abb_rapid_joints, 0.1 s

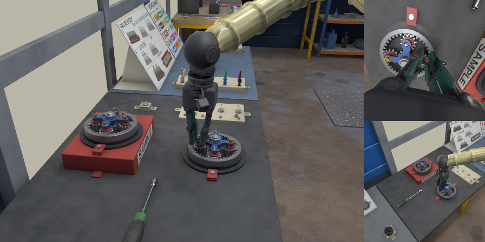R joints 126 47 50 113 -72 -70 -41, 681 -229 70, 1 0 -100, 99 11 1, 15. Torso joints 561. Base. Camera 456 475 509, 32 -82 -47, -93 -36 0
MoveAbsJ [126.3,46.7,49.8,113.5,-72.2,-70.1,-41.4], vmax, fine, tool0;
g_MoveTo 14.6;
Set_torso [560.6];
Set_base [0.0,0.0,0.0];

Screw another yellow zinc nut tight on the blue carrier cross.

MoveAbsJ [124.8,48.4,52.0,114.4,-73.4,-71.5,-67.2], vmax, fine, tool0;
